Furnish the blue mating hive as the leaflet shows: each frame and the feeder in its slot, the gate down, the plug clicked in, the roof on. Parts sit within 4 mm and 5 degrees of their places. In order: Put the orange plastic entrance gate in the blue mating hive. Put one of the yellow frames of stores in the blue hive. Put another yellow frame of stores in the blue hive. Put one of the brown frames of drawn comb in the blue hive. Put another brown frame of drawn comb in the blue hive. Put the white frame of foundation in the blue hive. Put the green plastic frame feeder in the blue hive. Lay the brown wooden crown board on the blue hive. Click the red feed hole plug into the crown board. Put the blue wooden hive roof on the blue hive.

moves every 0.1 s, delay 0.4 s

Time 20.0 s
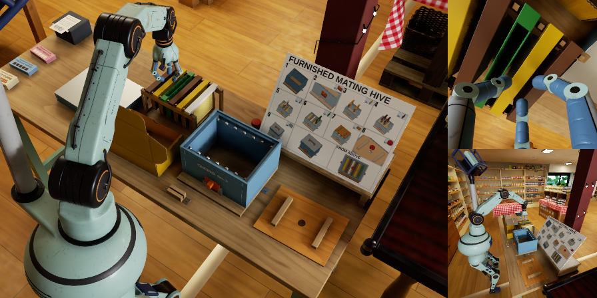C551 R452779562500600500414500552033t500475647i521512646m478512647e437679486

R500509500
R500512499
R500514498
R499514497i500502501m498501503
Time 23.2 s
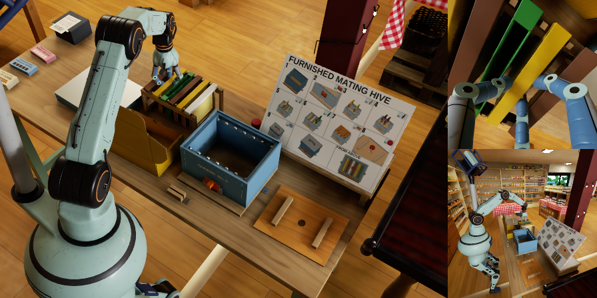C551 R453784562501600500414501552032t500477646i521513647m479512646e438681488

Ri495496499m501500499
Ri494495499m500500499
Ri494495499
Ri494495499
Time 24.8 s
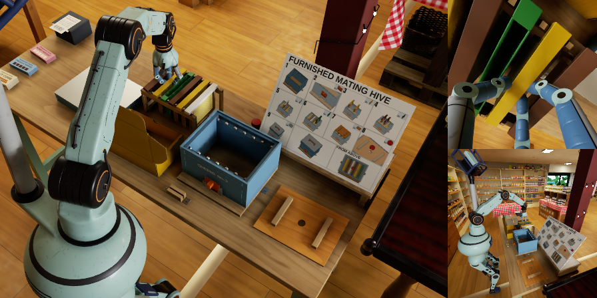C551 R452785562501600500414501552017t500477645i506510647m488509645e437682488

R500504499m511487492
R500499499
R500493499i488480488m510486492
R501487500
R501483500t500519491i489481488m509487492
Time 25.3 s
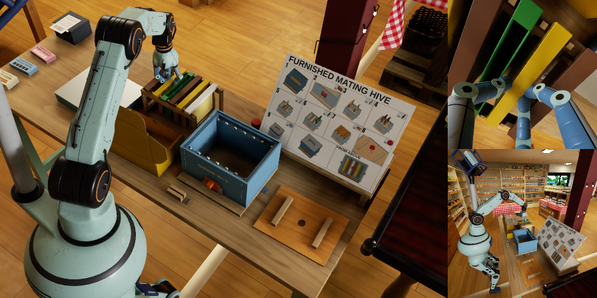C551 R452785562501600500414501552014t500477645i503509645m491508643e437682488

R500489500i491481489
R500495500
hold
Rt500521490i492482490m508488493
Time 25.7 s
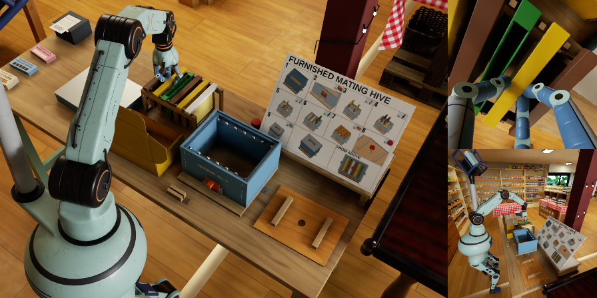C551 R453781562501600500414500552014t500474647i502507645m490506644e437679486

hold
R500493500t500522490i493481491m507488494
R500483500
R499470500i494481491
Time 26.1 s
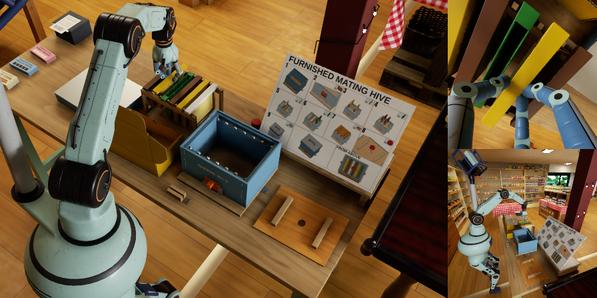C551 R453779562500600500414500552014t500474647i502506645m490505643e437679486

R499459500
R500452500i495481491m506488494
R501451499
R504458493
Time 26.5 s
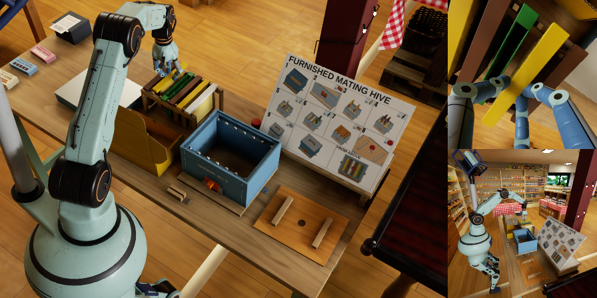C551 R453774562500600500414500552014t500474647i503506646m490505644e437676484

R510472482
R517484470499500499500t500523489i496481492m505487494
R522492459
R525495453499499499500
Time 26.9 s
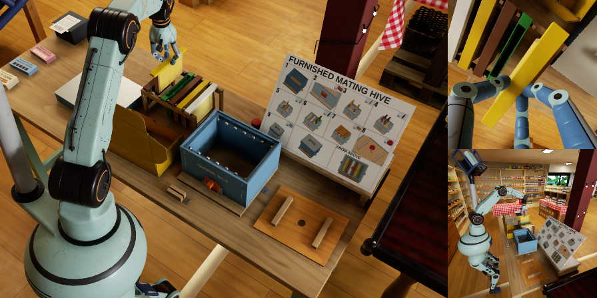C551 R453754562500600500414500552014t500474647i503506646m490505644e436669479

R526497452
R526498451498500499500
R525498452498500499500
R526498453
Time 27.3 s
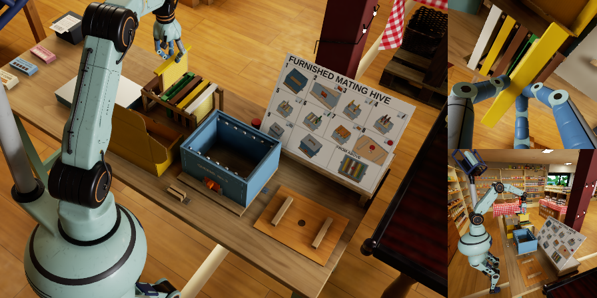C551 R461748547501600500414501552014t500474647i503506646m490505644e438658466

R526498453499499499500
R525498452
R525498453498500498500
R523498459
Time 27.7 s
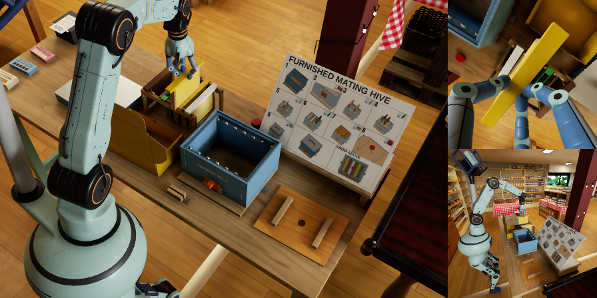C551 R472748526502600499414503551014t500474647i503506646m490505644e440649453

R518498467
R512498478
R505499491
hold
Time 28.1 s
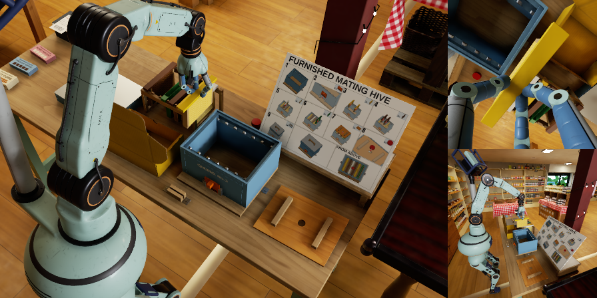C551 R484748505504600498414505550014t500474647i503506646m490505644e440644442

hold
hold
hold
hold
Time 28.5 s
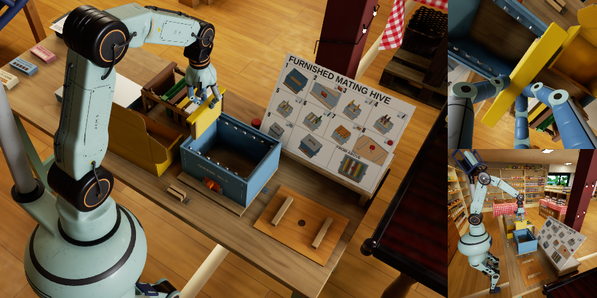C551 R488747497504600497414505550014t500474647i503506646m490505644e440643439

hold
hold
hold
hold
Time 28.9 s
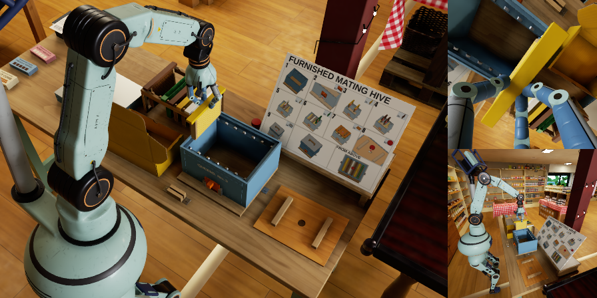C551 R488747498504600497414505550014t500474647i503506646m490505644e440643439

hold
hold
hold
hold
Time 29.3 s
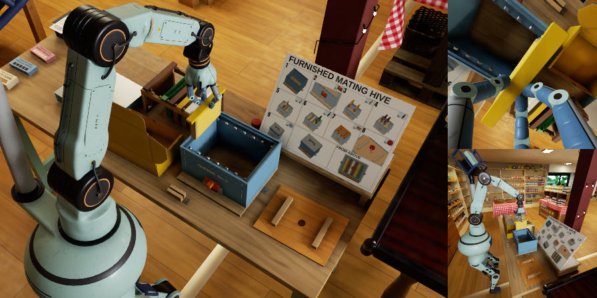C551 R488747498504600497414505550014t500474647i503506646m490505644e440643439

hold
hold
hold
hold
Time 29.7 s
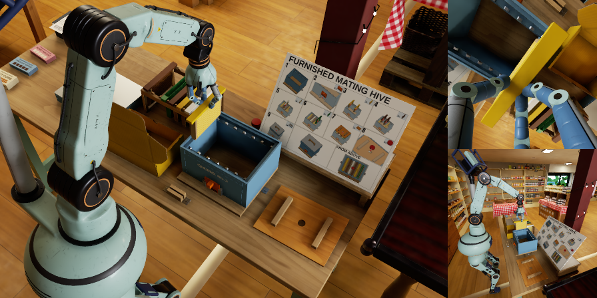C551 R488747498504600497414505550014t500474647i503506646m490505644e440643439

R501510500498499499500
R501523500496499499500
R501535501496499499500
R500543501
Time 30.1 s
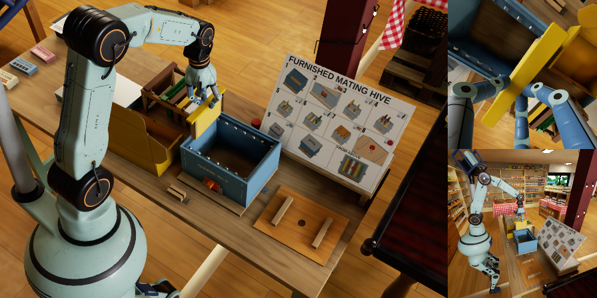C551 R488747498504600497414505550014t500474647i503506646m490505644e440643439

R499546500
R499545499
R500536499
R500525499
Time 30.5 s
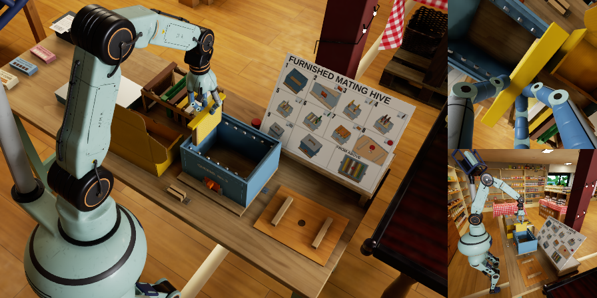C551 R489759498506600492413509549014t500474647i503506646m490505644e445648447

R500512499
hold
hold
hold
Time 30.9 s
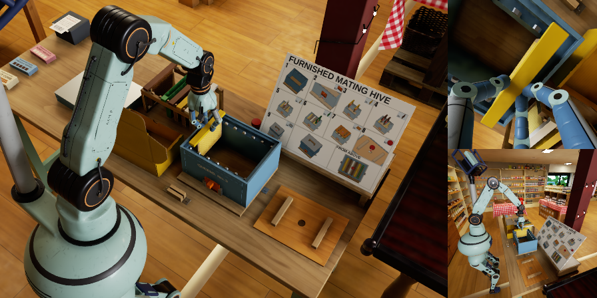C551 R489777498506600492413509549014t500474647i503506646m490505644e450654454

hold
hold
hold
hold
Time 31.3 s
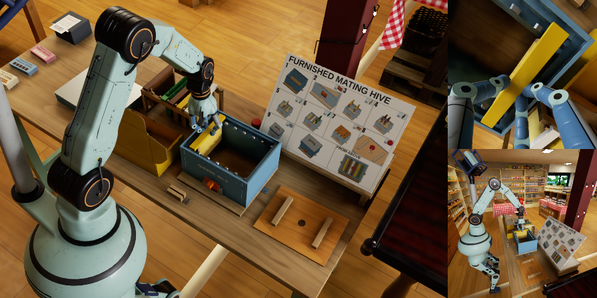C551 R489779498506600493413509549014t500474647i503506646m490505644e450654454

hold
hold
R501500501502501499500
R502501501504501498500
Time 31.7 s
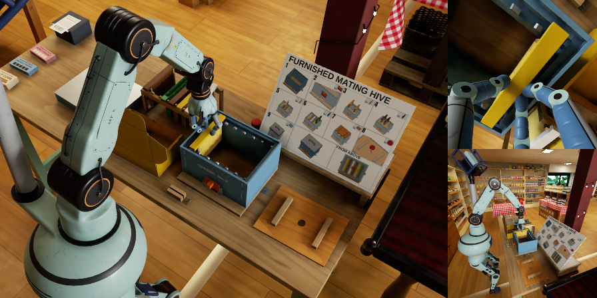C551 R489779498506600493413509549014t500474647i503506646m490505644e450654454

R501501498503501498500
R499501497502500499500
R498501498502500499500
R499502499
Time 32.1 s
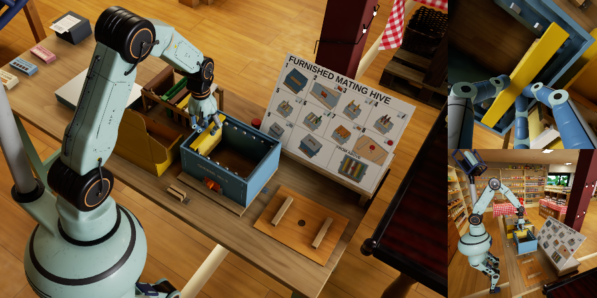C551 R489780498507600495414509550014t500474647i503506646m490505644e450654454

hold
R500501500
hold
hold
